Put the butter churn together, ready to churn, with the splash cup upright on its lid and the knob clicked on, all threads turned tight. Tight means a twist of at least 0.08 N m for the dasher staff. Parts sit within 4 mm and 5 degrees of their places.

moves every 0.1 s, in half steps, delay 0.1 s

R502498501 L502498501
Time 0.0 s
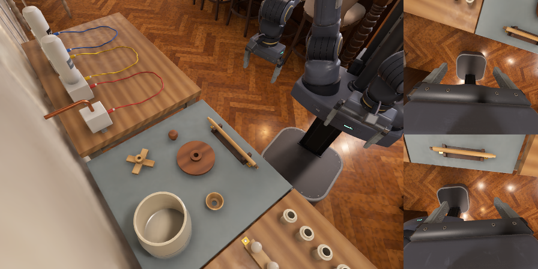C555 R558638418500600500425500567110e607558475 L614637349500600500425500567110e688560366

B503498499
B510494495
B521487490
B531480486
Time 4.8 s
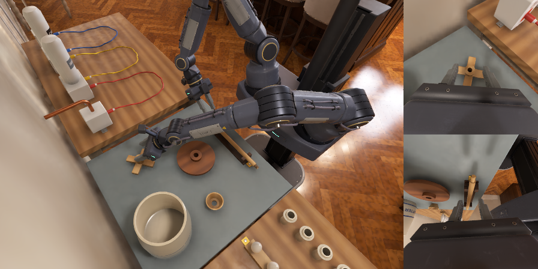C555 R516689414545574450570505571036e514571459 L446691364430571508512500599058e553607350

R518526491498522489500
R510514495498512493500
hold
hold
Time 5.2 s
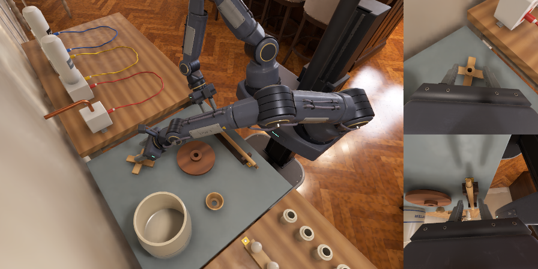C555 R519694413543571444579500561036e508577459 L446691364430571508512500599058e553607350

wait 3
R504498499 L504496499
hold
L504496501
hold
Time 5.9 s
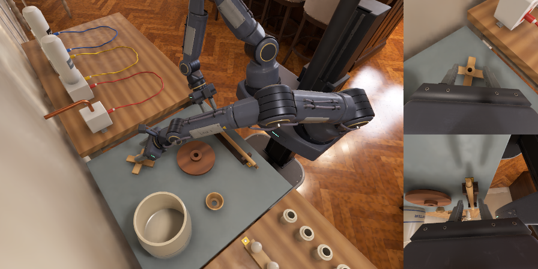C555 R519694413543571444579500561036e508577459 L446691364430571508512500599058e553607350

hold
R506516494 L498510499
R510536489 L494526500
R513550486500502500500 L487544500
R511552487 L485550501
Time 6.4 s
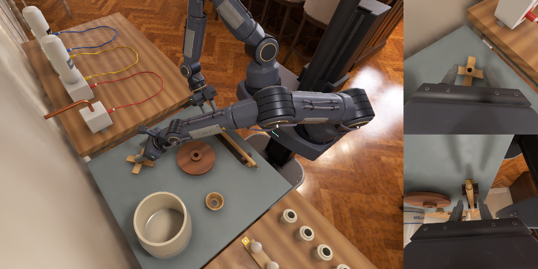C555 R520698411543571444579500561036e505580458 L445693364430571508512500599058e552609350

R509542492 L487552502
R505528497500500500464 L491544501
R503512499 L496530501
L500516500
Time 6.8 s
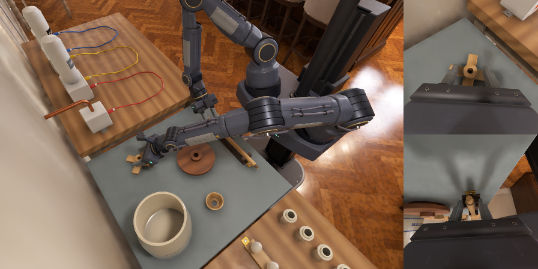C555 R521707410543570444580500561036e498588458 L442704364430571508512500599058e548619351

L502506501
hold
hold
L502498501502500501460
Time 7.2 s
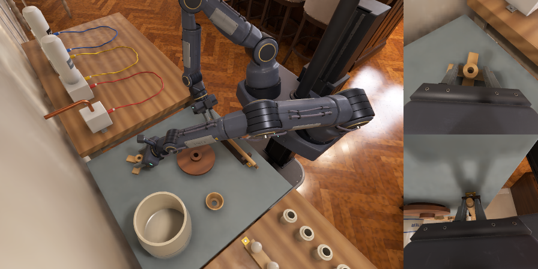C555 R521707410543570444580500561017e497589457 L441706364430571508512500599058e548621351

L503498499502500501460
L504498499500500500460
L504498499499500502460
L502498501499500502461
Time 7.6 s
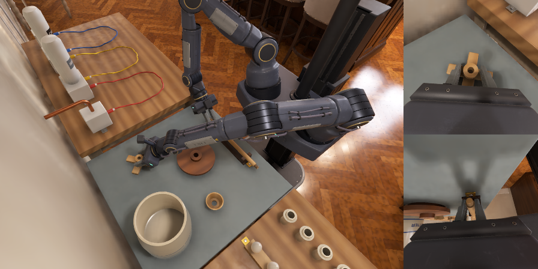C555 R521707410543570444580500561017e497589457 L441706364430571509512500599039e548622351

hold
hold
hold
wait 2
R502476501 L513472506500504500500
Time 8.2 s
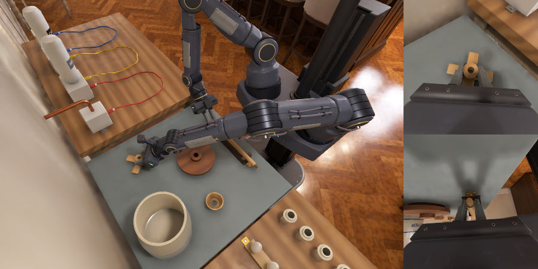C555 R521707410543570444580500561017e497589457 L441706364430571508512500599033e548621351

R496452501501498503500 L527450513500508500500
R475436498499494508500 L557452530499520502500
R449438495497488514500 L584484545500530500500
R420448492495482520500 L573516540500528500500
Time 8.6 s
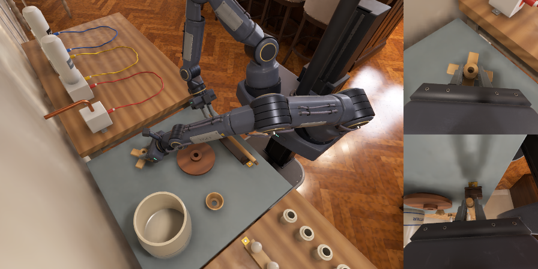C555 R517698410542572445578503563017e504581457 L449700369430570515521500598033e551613348

R400454489495476526500 L549536529500520500500
R396458488495474528500 L525538515
R399456487495476528500 L509522503502504501500
R405452487495476528500 L504508499
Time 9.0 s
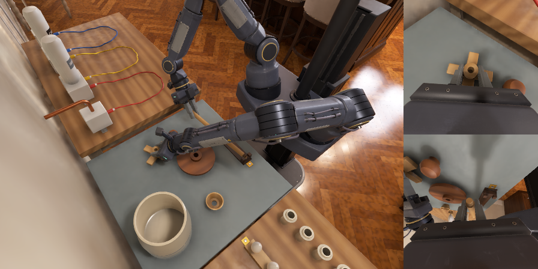C555 R497688407538577449564518575017e509575456 L458706374433570523533500595033e554612342

R408450486495476528500 L503502499
R415450484495476528500
R417448482495476528500
R422446482495476528500
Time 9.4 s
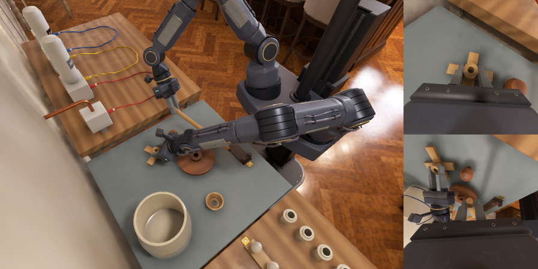C555 R478678404531582452545532584017e511574455 L458706374433570524533500594033e554614341

R428446482495474528500
R434446482495474528500 L503498499500500500500
R436444483494476530500
R440442484494476530500
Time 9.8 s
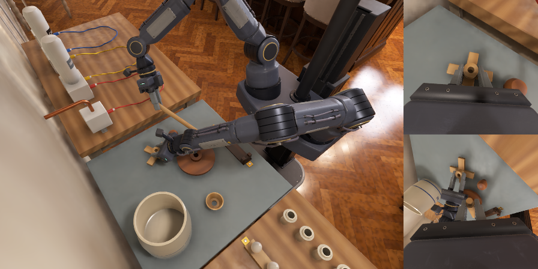C555 R463667401523586454522541588017e510574453 L458706374433570524533500594033e554614341

R446442486495476528500
R452444486495476528500
R455444485495474528500
R462446487495476528500
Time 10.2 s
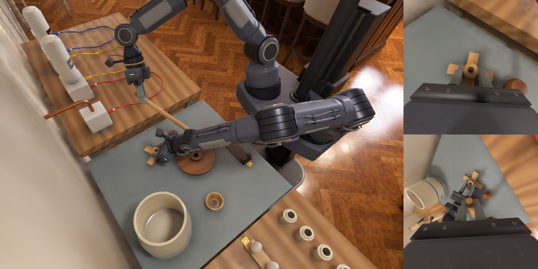C555 R451656397512588454497547588017e511574453 L458706374433570524533500594033e554614341

R465446490495476528500
R469444492495474528500
R473448493497474528500
R477450494495476528500
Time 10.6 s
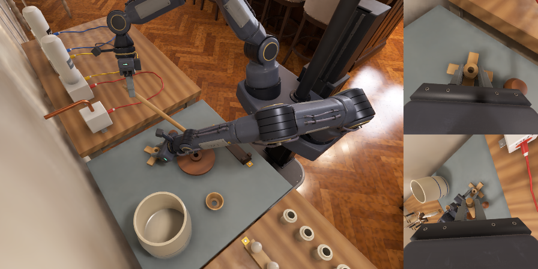C555 R443645395504588453472546584017e511573453 L458706374433570524533500594033e554614341

R480450497495476528500
R487454500495476528500
R490456499495476528500
R498460493495476528500
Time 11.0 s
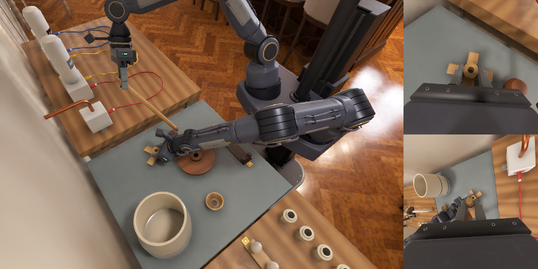C555 R439636395495586449448541575017e513572455 L458706374433570524533500594033e554614341

R504464487495474528500
R515468480495474528500
R522472474495474528500
R529476463495474528500
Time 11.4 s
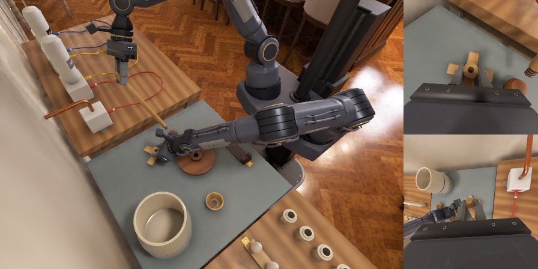C555 R440629392487582445428531563017e517569458 L458706374433570524533500594033e554614341

R536480457497474528500
R544486452497476528500
R550490447495474528500
R554496440495474528500
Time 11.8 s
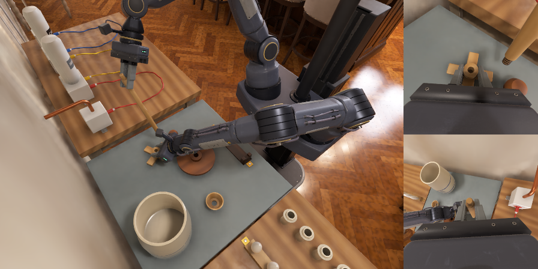C555 R447626383481577439413516547017e522566461 L458706374433570524533500594033e554614341

R555504438495476526500
R546514450497480520500
R535522465497486514500
R521528482497492508500
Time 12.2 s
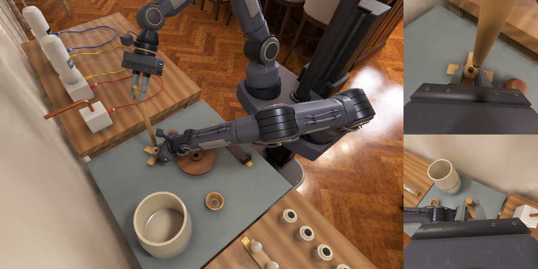C555 R457628372479572434405502532017e525564462 L458706374433570524533500594033e554614341

R511526493
R504516499
hold
hold
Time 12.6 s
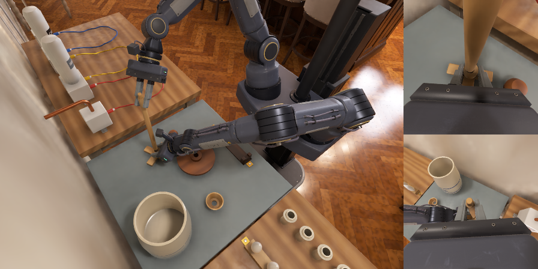C555 R459632370479571433405500530017e524564462 L458706374433570524533500594033e554614341

R503496503501500503500
R505494504
R505496504
hold
hold
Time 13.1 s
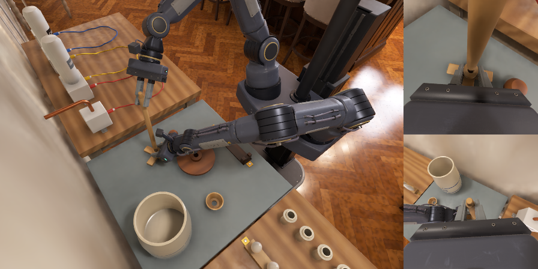C555 R459632371478571433405499530017e525564462 L458706374433570524533500594033e554614341

hold
R504498499
R504500499
R504504499
R504508501
R506510502
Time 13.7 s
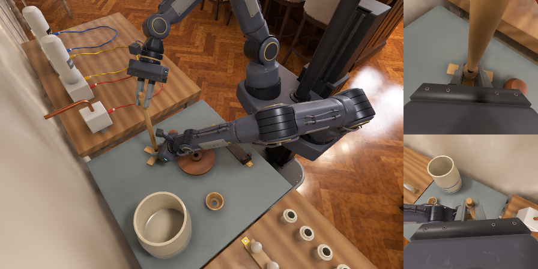C555 R459633371478571433405499530017e525564462 L458706374433570524533500594033e554614341

R504512501
R503510499
R503508499
R504504499
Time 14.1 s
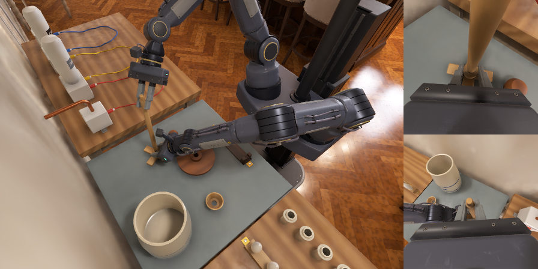C555 R459635371478571433405499530017e524565462 L458706374433570524533500594033e554614341

hold
hold
R502504501500516500500
R502504501501534498500
R502504501503542499500
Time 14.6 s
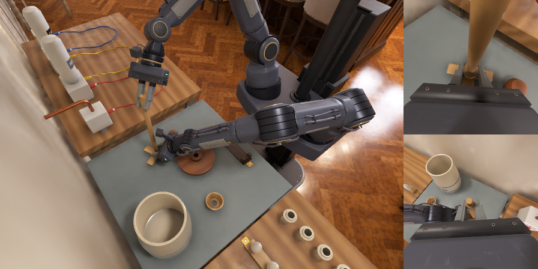C555 R459635371476571434406499534017e525564462 L458706374433571524533500594033e554614341

R502506501503542499500
R501506503503542499500
R503506503501542498500
R503506503501542498500e551482431
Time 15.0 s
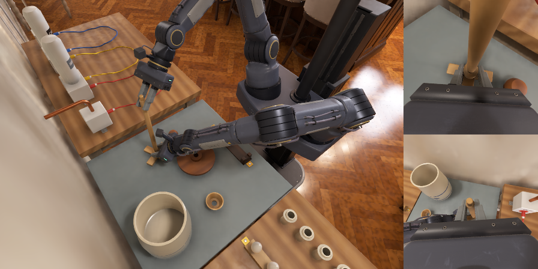C555 R458635371458571444420499560017e532560456 L458706374433570524533500594033e554614341

R503506503503544499500
R504506501503544499500
R503506503501542498500
R503506505501544498500
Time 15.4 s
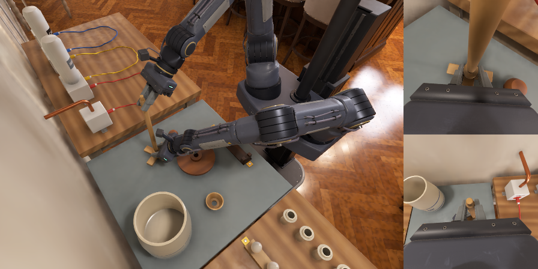C555 R458635372443571459440499580017e544557442 L458706374433570524533500594033e554614341

R503504505501544498500
R503504503503544499500
R503504503502540501517
R503502503502526501500
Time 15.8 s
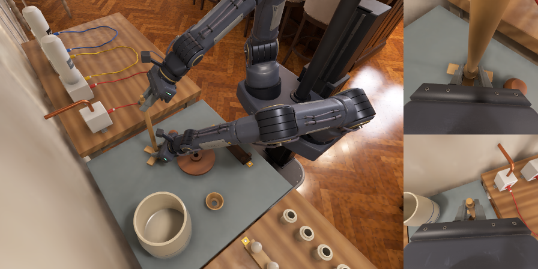C555 R458635372434571477467500594017e556559425 L458706374433570524533500594033e554614341

hold
hold
hold
hold
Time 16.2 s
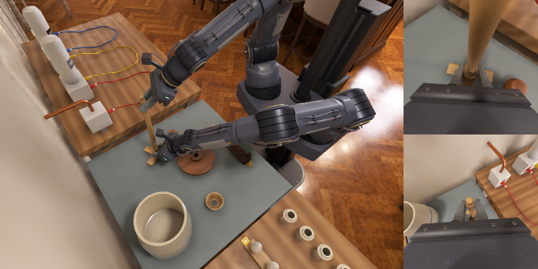C555 R458636373432571485478499598029e559561419 L458706374433571524533500594033e554614341

R502500501
R504502501501502490500
R504504501503502478500
R504504501506500468500
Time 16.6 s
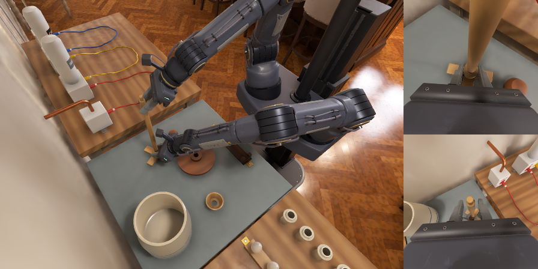C555 R458636373433573486478499598034e558561419 L458706374433571524533500594033e554614341

R504504501508498463500
R506504502507500460500
R506504502507500460500
R508506503507500460500
